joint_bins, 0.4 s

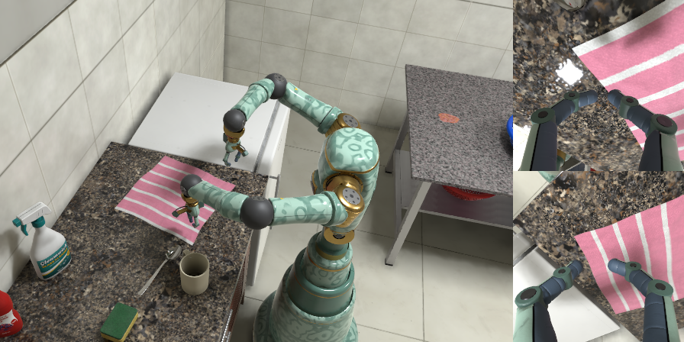R joints 113 23 -94 96 108 -92 21, 386 -20 181, 0 0 -100, 62 79 -1, 19, tips 0 -17 95, 0 12 95. L joints 112 32 -124 79 -69 70 -12, 476 162 68, 0 0 -100, 63 -78 0, 7, tips 0 13 94, 0 -6 93. Torso joints 400. Camera 244 1112 1272, 4 -71 -70, -99 -13 8

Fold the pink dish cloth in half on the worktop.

129 128 115 125 127 140 165 84 128 120 131 128 143 133 101 109 129 91 129 116 130 86 128 128 128 128 128 128 128
